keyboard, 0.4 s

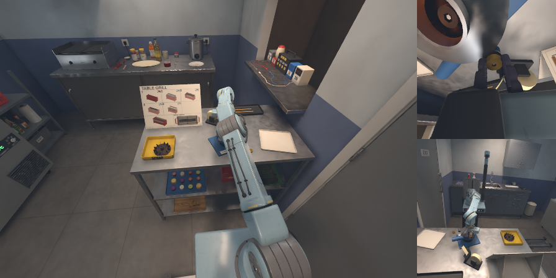R 97 601 769, 0 100 1, -99 0 17, 24. Base. Head -6 44. Camera 1582, 0 70 72, 100 0 0

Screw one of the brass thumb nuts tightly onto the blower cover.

> r1 s2 e10 x6
